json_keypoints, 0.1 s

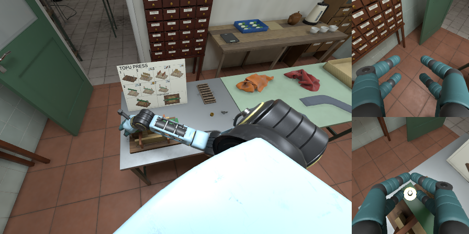R 553 -98 144, 64 27 -72, 39 -92 1, 0, tips 19 -7 131, 19 8 130, -19 17 131, -19 -18 131. L 490 451 399, 78 11 -61, 14 -99 0, 34, tips 19 25 131, 19 -25 131, -19 -25 131, -19 25 131. Base. Head -42 55. Camera 105 -47 758, 42 -38 -82, -67 -74 0
{"right": {"points": [476.7, -130.6, 230.2, 549.4, -89.1, 143.6, 557.3, -107.5, 143.7], "thumb": [18.6, -6.9, 130.6], "index": [18.6, 7.7, 130.1], "middle": [-18.6, 16.9, 130.8], "ring": [-18.6, -18.2, 130.6]}, "left": {"points": [395.8, 437.4, 472.8, 493.4, 423.9, 399.1, 485.8, 477.2, 398.9], "thumb": [18.6, 25.0, 131.3], "index": [18.6, -25.1, 131.2], "middle": [-18.6, -25.1, 131.2], "ring": [-18.6, 25.1, 131.2]}, "base": [0.0, 0.0, 0.000], "head": [-0.737, 0.965]}

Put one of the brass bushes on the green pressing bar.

{"right": {"points": [477.2, -131.3, 236.5, 544.3, -76.7, 150.0, 563.3, -120.9, 150.2], "thumb": [18.6, -23.4, 131.2], "index": [18.6, 23.5, 131.2], "middle": [-18.6, 23.5, 130.8], "ring": [-18.6, -23.8, 130.6]}, "left": {"points": [396.3, 437.2, 472.8, 493.8, 423.8, 399.0, 486.2, 476.8, 398.9], "thumb": [18.6, 24.5, 131.3], "index": [18.6, -25.5, 131.4], "middle": [-18.6, -25.5, 131.4], "ring": [-18.6, 25.5, 131.4]}, "base": [0.0, -0.1, 0.000], "head": [-0.736, 0.965]}
